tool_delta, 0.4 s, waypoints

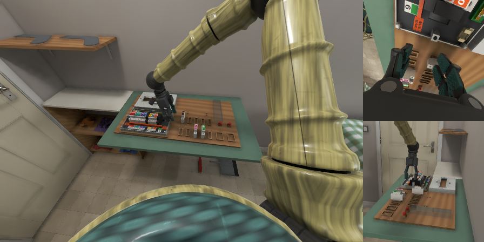R -65 507 541, 27 96 -3, 15 -1 99, 58. Base. Head -12 46. Camera 627, 0 72 69, 100 0 0

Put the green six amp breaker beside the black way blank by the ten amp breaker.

R347470538501499500502 B500500500
